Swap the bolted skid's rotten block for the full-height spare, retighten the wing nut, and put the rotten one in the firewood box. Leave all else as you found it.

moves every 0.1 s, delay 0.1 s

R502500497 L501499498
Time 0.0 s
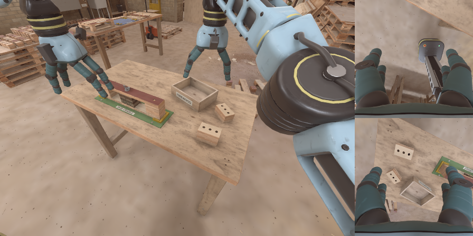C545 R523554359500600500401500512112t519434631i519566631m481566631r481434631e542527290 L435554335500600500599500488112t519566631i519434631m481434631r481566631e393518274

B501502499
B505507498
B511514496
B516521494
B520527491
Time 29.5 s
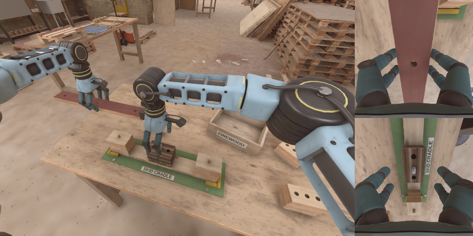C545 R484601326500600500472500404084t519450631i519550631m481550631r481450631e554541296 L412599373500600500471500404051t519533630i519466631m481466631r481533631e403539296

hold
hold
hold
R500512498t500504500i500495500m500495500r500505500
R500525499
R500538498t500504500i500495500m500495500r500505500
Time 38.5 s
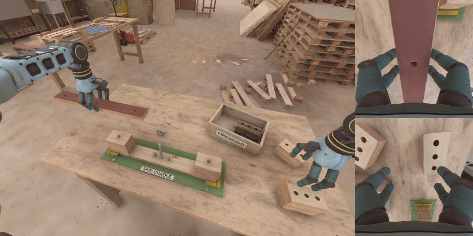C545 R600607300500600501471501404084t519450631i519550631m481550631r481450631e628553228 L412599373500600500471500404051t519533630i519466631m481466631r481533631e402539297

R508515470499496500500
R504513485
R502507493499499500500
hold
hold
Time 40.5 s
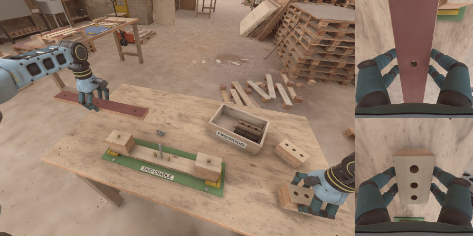C545 R602625288500600500476500403057t519463631i519537631m481537631r481464631e627556217 L412599373500600500471500404051t519533630i519466631m481466631r481533631e402539297

Rt500504500i500494499m500494499r500506499
Rt500514498i500480496m500480496r500521496
Rt500523495i500467491m500467490r500534490
Rt500524493i500463488m500463487r500538487
Rt500523494
R500497499
R500487499e499502499
R500473499e499503498
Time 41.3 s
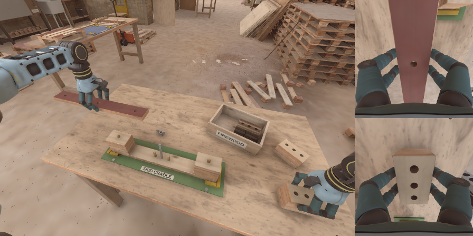C545 R602625288500600500476500403051t519467630i519534631m481534631r481466631e627556216 L412599373500600500471500404051t519533630i519466631m481466631r481533631e402539297

R498454500e500501498
R495439501e501499502
R486431504e503495514
R475432507
R459442512
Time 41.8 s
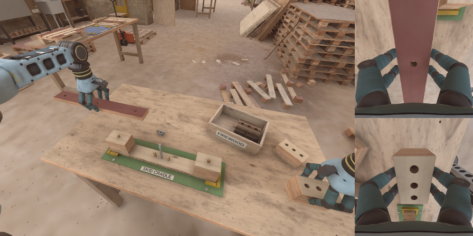C545 R601607289500600500476500403051t519467630i519534631m481534631r481466631e627556216 L412599373500600500471500404051t519533630i519466631m481466631r481533631e402539297

R444455517
R433471521
R427483523500501500500
R424492523e484469573
R424496523500501501500
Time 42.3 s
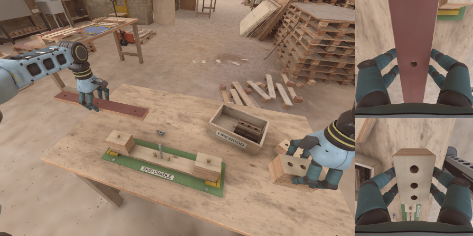C545 R579590296501600500476500403051t519467630i519534631m481534631r481466631e627547238 L412599373500600500471500404051t519533630i519466631m481466631r481533631e402539297

R423497523
R423498523500501501500
R423499523
R423499523
R422498523501501502500
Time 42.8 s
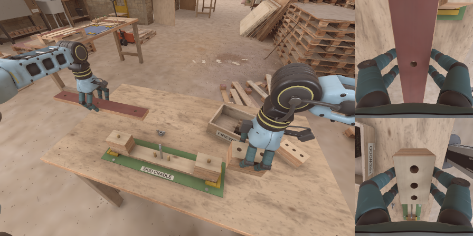C545 R548589306501600499475500403051t519467630i519534631m481534631r481466631e613537268 L412599373500600500471500404051t519533630i519466631m481466631r481533631e402539296

R422498523e436489549
R423498523501501502500
R423498523501501501500
R423499523501501501500
R424499523
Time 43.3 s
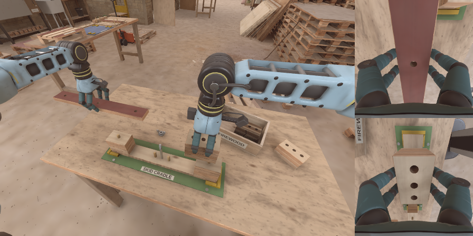C545 R516589316501600499473499404051t519467630i519534631m481534631r481466631e587532288 L412599373500600500471500404051t519533630i519466631m481466631r481533631e402539296

R427499522
R433501519501501502500
R450507513
R469513508
R485512503
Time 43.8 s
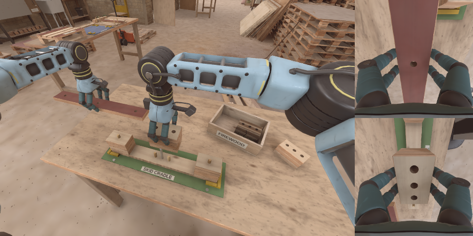C545 R488589325501600499472499404051t519467630i519534631m481534631r481466631e558534294 L412599373500600500471500404051t519533630i519466631m481466631r481533631e403539296

hold
hold
hold
hold
R501501498
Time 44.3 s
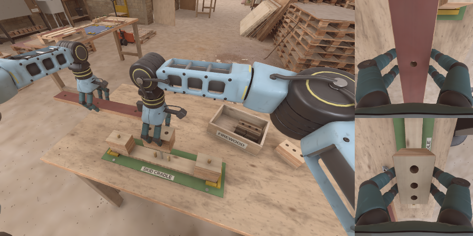C545 R484593326500600500472500404051t519467630i519534631m481534631r481466631e554536295 L412599373500600500471500404051t519533630i519466631m481466631r481533631e403539296

R502503499
R502505499
R502506499
R501507498
R501508498
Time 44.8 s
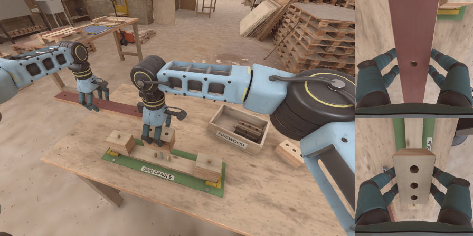C545 R484594326500600500472500404051t519467630i519534631m481534631r481466631e554537295 L412599373500600500471500404051t519533630i519466631m481466631r481533631e403539296

hold
R501502498
hold
hold
hold
hold
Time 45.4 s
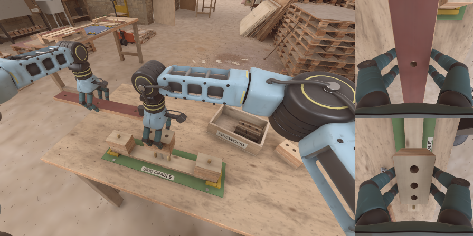C545 R484597326500600500472500404051t519467630i519534631m481534631r481466631e554538295 L412599373500600500471500404051t519533630i519466631m481466631r481533631e403539296

R502499498
hold
hold
R502498499
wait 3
R501510498
R501523498
R501537498
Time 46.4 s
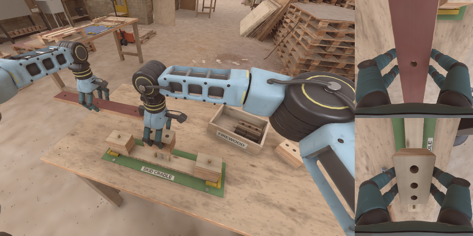C545 R484598326500600500472500404051t519467630i519534631m481534631r481466631e555538295 L412599373500600500471500404051t519533630i519466631m481466631r481533631e403539296

R501544498
R501542498
R501536498
R502527498
R502519498
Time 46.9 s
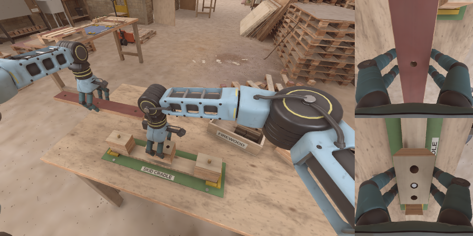C545 R484614326500600500472500404051t519467630i519534631m481534631r481466631e554546296 L412599373500600500471500404051t519533630i519466631m481466631r481533631e403539296

R502511498
hold
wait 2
Rt500517497i500471492m500471492r500528492
R502497498t500506500i500490499m500490499r500510499 L503498497
R505489497t500499500i500501500m500501500r500499500 L511498491
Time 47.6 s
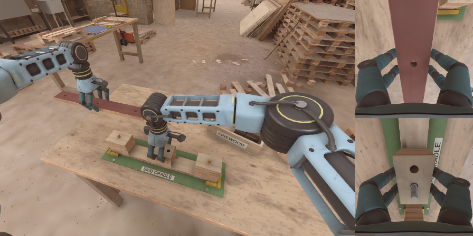C545 R484620326500600500472500404051t519467630i519534631m481534631r481466631e554548297 L412599373500600500471500404051t519533630i519466631m481466631r481533631e403539296

R511479495t500497500i500503500m500503500r500497500 L523498484
R526469491t500496500i500505500m500505500r500495500 L539498473
R542464486t500484500i500516500m500516500r500484500 L552498464e490491489
R555464483t500486500i500513500m500514500r500486500 L561498458e493490491
R563465481t500491500i500509500m500509500r500491500 L565499456e498490495
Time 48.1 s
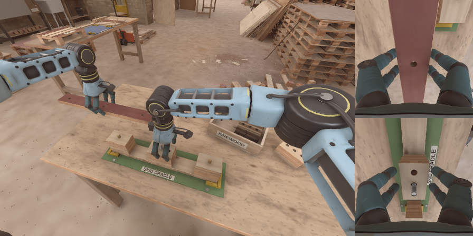C545 R491611324499600500472500404066t519459631i519542631m481541631r481459631e562543296 L423599366500600501471501404051t519533630i519466631m481466631r481533631e400537293

R569469483 L567499455e502492499
R572474485i500501500 L567499454e507491503
R574478487 L567499453e512490506
R575481488 L568499453e517488509
R575483489 L568499453e523489513
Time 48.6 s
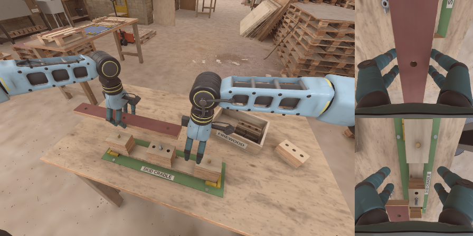C545 R518599319499600501472500404084t519450631i519550631m481550631r481450631e589536288 L449600349499600501471501404051t519533630i519466631m481466631r481533631e399533292

R575484489 L567499454e528488515
R572485490 L564500456e532489516
R566486490 L559501460e534490516
R554489492 L545507469
R540492494 L529512480
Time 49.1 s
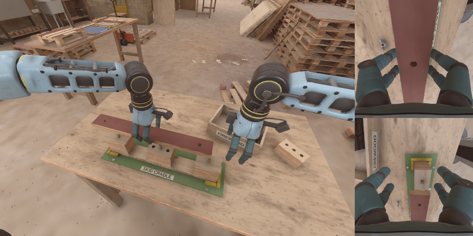C545 R548592316499600501472500404084t519450631i519550631m481550631r481450631e611537271 L476600331499600501471501404051t519533630i519466631m481466631r481533631e410528297

R523495496 L514511489
hold
hold
hold
hold
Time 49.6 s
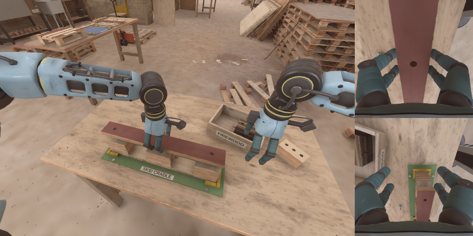C545 R558590314499600500472500404084t519450631i519550631m481550631r481450631e616538264 L484604326500600500471500404051t519533630i519466631m481466631r481533631e415528300

hold
hold
R499499499 L499499500
R498499500 L498499500
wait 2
L499499499
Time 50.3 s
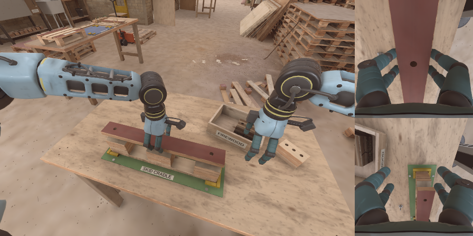C545 R558590315500600500472500404084t519450631i519550631m481550631r481450631e616538264 L484604327500600500471500404051t519533630i519466631m481466631r481533631e414528300

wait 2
L499501498
L499503498
L500506498
L500508499
L500511499
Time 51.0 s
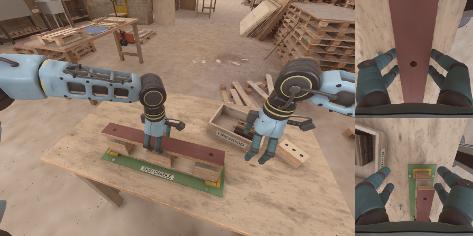C545 R558590315500600500472500404084t519450631i519550631m481550631r481450631e616538264 L483605326500600500471500404051t519533630i519466631m481466631r481533631e414528300

L500513499
L499513499
L499511499
L499509498
L500507498
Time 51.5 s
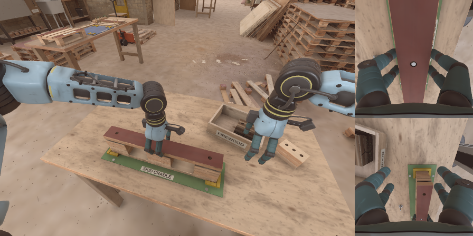C545 R558590315500600500472500404084t519450631i519550631m481550631r481450631e616538264 L483611327500600500471500404051t519533630i519466631m481466631r481533631e415531302

hold
L500501499
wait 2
Lt500484497i500529491m500529491r500473492
L499496499t500494500i500510499m500510499r500490499
L499488499t500501500i500499500m500499500r500501500e501494498
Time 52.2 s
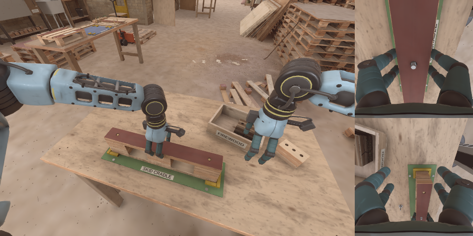C545 R558590315500600500472500404084t519450631i519550631m481550631r481450631e616538264 L483613326500600500471500404052t519534631i519466631m481466631r481534631e415532302

L499479499t500503500i500497500m500497500r500503500e499490496
L500474499t500504500i500495500m500495500r500504500e499489495
L500475498t500510500i500491500m500491500r500510500e498490495
L500483499t500508500i500493500m500493500r500508500
L499491499i500496500r500505500
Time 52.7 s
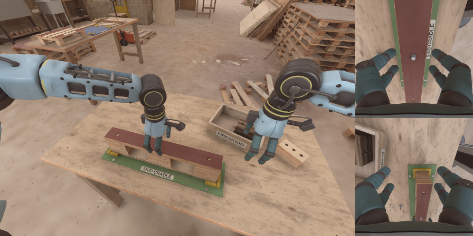C545 R558590315500600500472500404084t519450631i519550631m481550631r481450631e616538265 L483604326500600500471500404067t519542631i519458631m481458631r481541631e415528301

Lt500501500
hold
hold
L498499510t500488500i500512500m500512500r500489500
L497498524
L494497542t500488500i500512500m500511500r500489500
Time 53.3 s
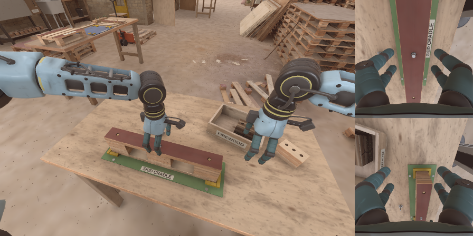C545 R558590315500600500472500404084t519450631i519550631m481550631r481450631e616538265 L483603327500600500471500404067t519542631i519458631m481458631r481542631e414528300

L493497556t500488500i500512500m500512500r500488500
L491499566t500488500i500512500m500512500r500488500e522512513
L491504569t500498499i500505499m500505499r500495499e528515515
L491520562t500490497i500516495m500516495r500484495
L492538550t500497500i500505499m500505499r500494499
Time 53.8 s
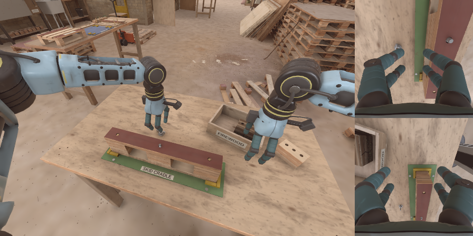C545 R558590315500600500472500404084t519450631i519550631m481550631r481450631e616538264 L480603350500600499471499404032t519524631i519476631m481475631r481525631e421532304

L495553532t500490498i500514496m500515496r500485496
L497559516t500500501i500501501m500501501r500499501
L498552505t500503501i500495502m500495502r500505502e510526506
L499540500e509517504
L499523499e505510502
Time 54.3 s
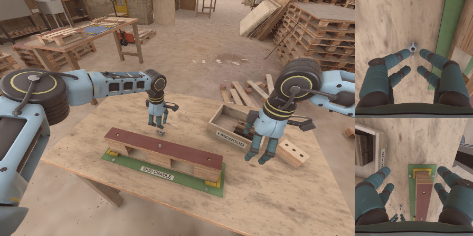C545 R558590314500600500472500404084t519450631i519550631m481550631r481450631e616538264 L478622363500600499471499404018t519519630i519485629m481484630r481516630e429545309

hold
hold
hold
L500500499
hold
L500503499t500496500i500504500m500505500r500495500
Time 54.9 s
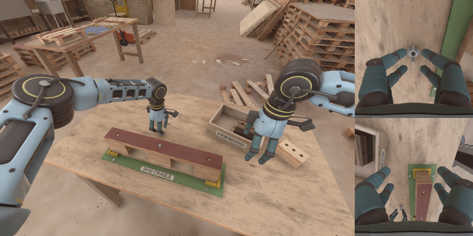C545 R558590315500600500472500404084t519450631i519550631m481550631r481450631e616538264 L478628363500600500471500404025t519521631i519479631m481479631r481521631e430547310

L500509500500499500500
L500514500t500496500i500504500m500505500r500495500
L500516499t500496500i500504500m500505500r500495500
L500514499t500496500i500504500m500505500r500495500
L500509499t500496500i500504500m500505500r500495500
